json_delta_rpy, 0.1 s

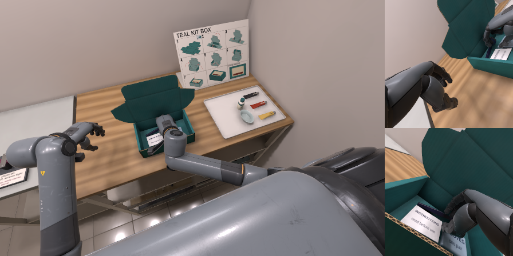R 528 -45 889, 34 0 -94, 94 0 34, 23, tips 16 27 123, 25 67 125, 6 67 125, -13 40 66. L 522 212 962, 14 -5 -99, -89 43 -15, 40, tips 17 -19 123, 26 -75 125, 6 -75 124, -15 -75 121. Base. Camera 115 -26 1497, 51 -20 -84, -36 -93 0

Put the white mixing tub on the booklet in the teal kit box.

{"right": {"position": {"x": 0.4, "y": 0.9, "z": 9.9}}, "left": {"grip": 0.42}}
